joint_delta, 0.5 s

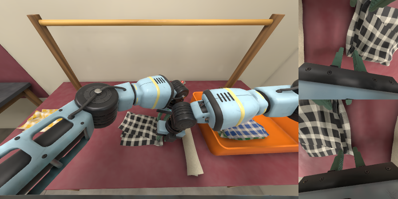R joints 120 32 -113 120 79 -56 92, 407 -62 838, 5 26 -97, -3 -97 -26, 28. L joints 113 -15 -107 50 -86 90 63, 520 -70 837, -4 25 -97, 4 97 25, 28. Torso joints 406. Base. Head 0 45. Camera 195 0 1314, 71 0 -70, 0 -100 0

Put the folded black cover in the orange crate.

R568464527491600410455495 L553591553632524482546495 B500500500
